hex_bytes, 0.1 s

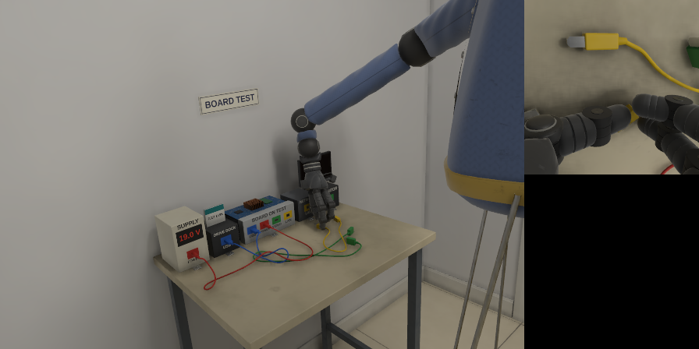R 152 568 1254, 7 94 -33, 28 -34 -90, 4, tips 0 6 165, 15 27 160, -15 39 181. Base. Camera 585, -3 29 96, 100 10 0

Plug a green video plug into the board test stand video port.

800800800800800800FB18008008008008008008007B27F2800800800
